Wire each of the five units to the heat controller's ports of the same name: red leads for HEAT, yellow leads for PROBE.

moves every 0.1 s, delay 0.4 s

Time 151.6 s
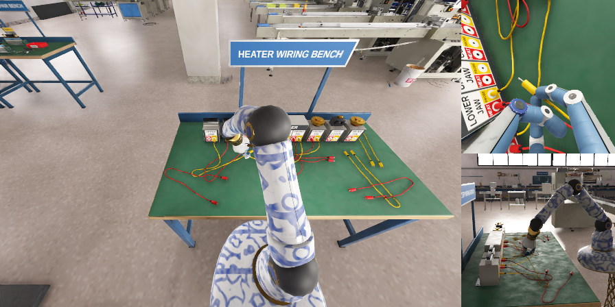C548 R525663390538587531433549444013t500527600i506500642m490502645e524554311 E500549

R536508521500472500500
R527510523500479501500
R518511523501486501500
R509510519501493501500
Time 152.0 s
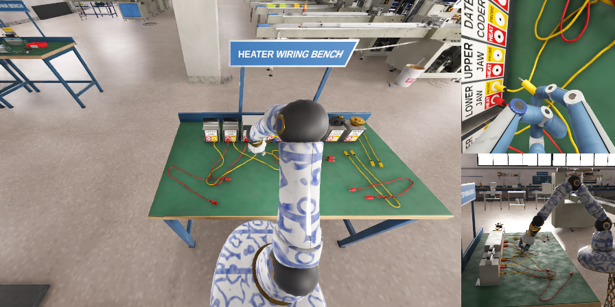C548 R540664396516587547474549417013t500527600i506500642m490502645e542552310 E500549

R502508513
R500505507
R500502502500500500500
hold
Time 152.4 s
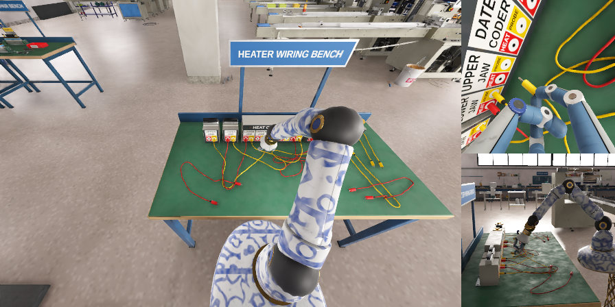C548 R549668405502587550497550413013t500527600i506500642m490502645e559560314 E500549

R500499500
hold
R499499503
R499498506500499500500
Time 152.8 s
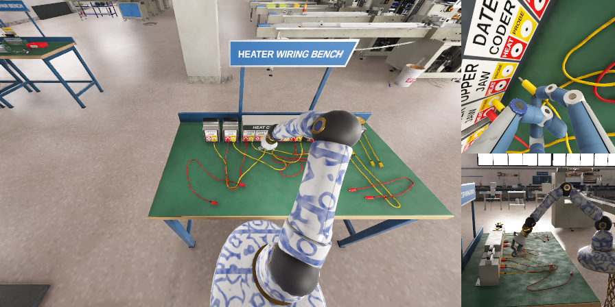C548 R550669408502587550498550413013t500527600i506500642m490502645e560562316 E500549

R499498509499498500500
R500498511498498500500
R500498509
R500499506
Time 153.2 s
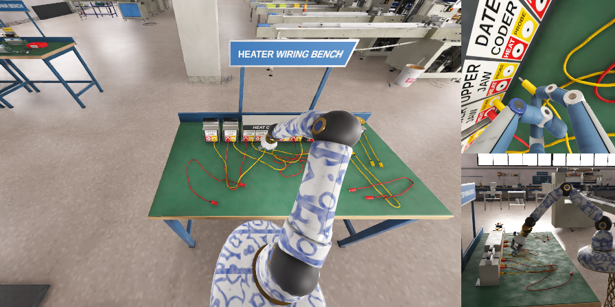C548 R549669409501587550498550413013t500527600i506500642m490502645e560563316 E500549

hold
R500500501
hold
hold
